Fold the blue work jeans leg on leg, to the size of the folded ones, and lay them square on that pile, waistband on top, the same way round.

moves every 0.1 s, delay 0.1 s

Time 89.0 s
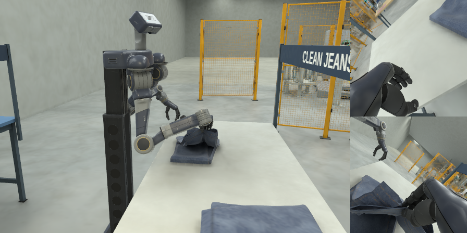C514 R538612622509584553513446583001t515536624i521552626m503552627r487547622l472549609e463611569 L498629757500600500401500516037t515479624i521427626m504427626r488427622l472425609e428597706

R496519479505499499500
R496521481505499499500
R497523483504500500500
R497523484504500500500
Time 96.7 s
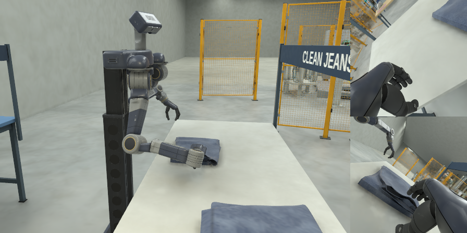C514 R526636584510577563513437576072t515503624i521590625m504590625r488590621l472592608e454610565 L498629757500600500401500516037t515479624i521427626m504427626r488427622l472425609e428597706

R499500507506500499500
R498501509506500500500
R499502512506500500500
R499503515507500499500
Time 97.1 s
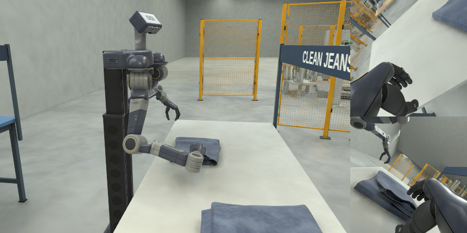C514 R526637588511571570512429570072t515503624i521590625m504590625r488590621l472592608e455611568 L498629757500600500401500516037t515479624i521427626m504427626r488427622l472425609e428597706

R499504516507500499500
R499504516506500499500
R500503514505500499500
R500502508504500499500
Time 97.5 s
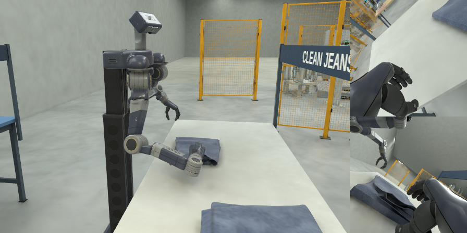C514 R526638596512563577511422562072t515503624i521590625m504590625r488590621l472592608e455612573 L498629757500600500401500516037t515479624i521427626m504427626r488427622l472425609e428597706

hold
R499500500
hold
hold
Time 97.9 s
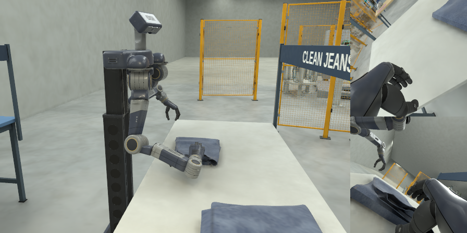C514 R526638597512561578510421560072t515503624i521590625m504590625r488590621l472592608e455612573 L498629757500600500401500516037t515479624i521427626m504427626r488427622l472425609e428597706

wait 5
R500501500
hold
R499499500
R499499500
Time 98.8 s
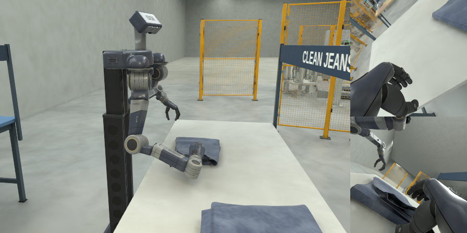C514 R526638597512561578510421560072t515503624i521590625m504590625r488590621l472592608e455612573 L498629757500600500401500516037t515479624i521427626m504427626r488427622l472425609e428597706

hold
R500501500
hold
hold
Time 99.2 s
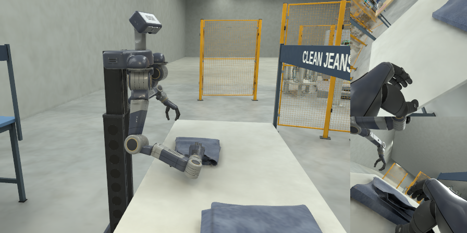C514 R526639597512561578510421560072t515503624i521590625m504590625r488590621l472592608e455612573 L498629757500600500401500516037t515479624i521427626m504427626r488427622l472425609e428597706

hold
R499500502499500500500
R500500505
R501501507498500500500
R501501507
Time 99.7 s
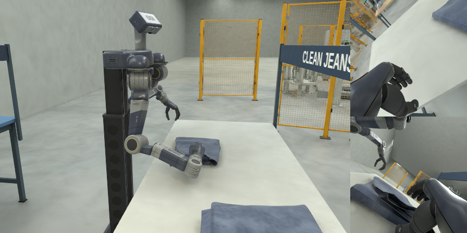C514 R526639599512563577510422562072t515503624i521590625m504590625r488590621l472592608e455613574 L498629757500600500401500516037t515479624i521427626m504427626r488427622l472425609e428597706

R500500507499500500500
R500500507498500500500
R500501507
R501501508
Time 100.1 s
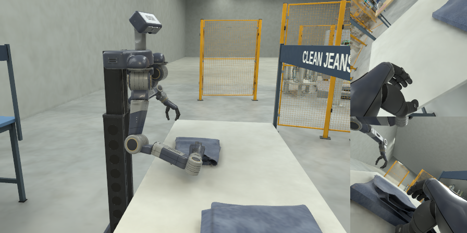C514 R526639602512564576510424564072t515503624i521590625m504590625r488590621l472592608e455613577 L498629757500600500401500516037t515479624i521427626m504427626r488427622l472425609e428597706

R501501508
R500501507
R500501507
R501500507
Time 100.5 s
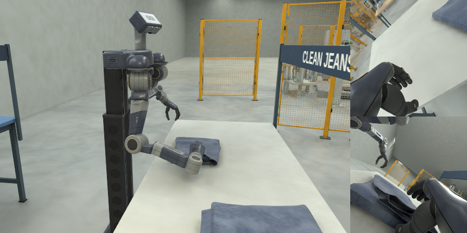C514 R527640605512564575510424564071t515504625i521590625m504590625r488590621l472592608e455614579 L498629757500600500401500516037t515479624i521427626m504427626r488427622l472425609e428597706

R501500508
R501501508
R501501508t500499500
R500501508t500498500
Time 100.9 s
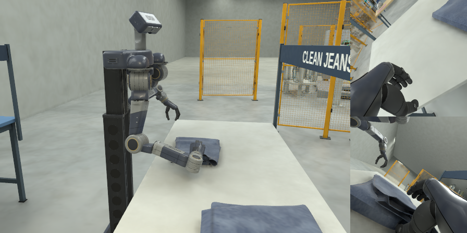C514 R528640608512565575510424564071t515504625i521590625m504590625r488590621l472592608e455614581 L498629757500600500401500516037t515479624i521427626m504427626r488427622l472425609e428597706

R500501508
R501501508
R501501508
R501501508
